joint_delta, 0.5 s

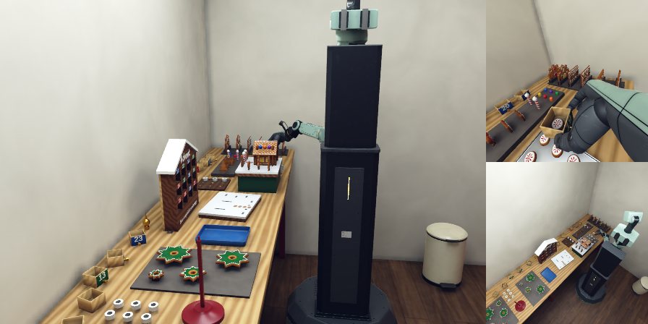R joints -37 5 86 28 -40 24, 483 453 965, -19 68 -71, 96 27 1, 33, tips 19 20 149, 19 92 150, 8 54 75, -13 52 68. Torso joints 833. Base. Camera -2060 153 1611, 95 17 -28, 17 -99 -2

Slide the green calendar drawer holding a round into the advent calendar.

R334440640190481887485t501519497i503481497m500500500r500500500 B500500500
